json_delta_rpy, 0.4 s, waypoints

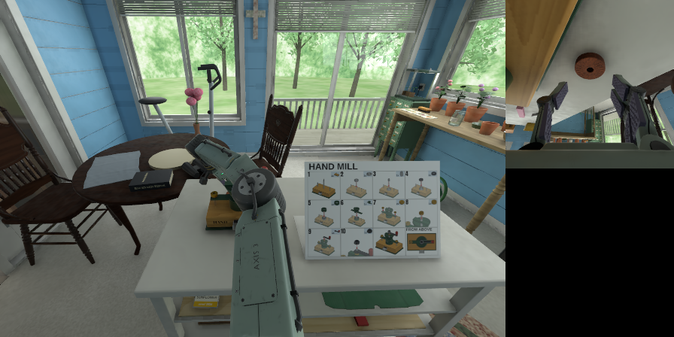R 941 184 61, 36 -35 -87, 70 71 0, 74. Base. Camera 246 11 551, 86 10 -50, 12 -99 0

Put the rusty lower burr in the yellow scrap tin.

{"arm": {"position": {"x": 1.2, "y": -0.7, "z": -33.0}, "rotation": {"roll": 0.0, "pitch": 0.0, "yaw": -0.5}}}
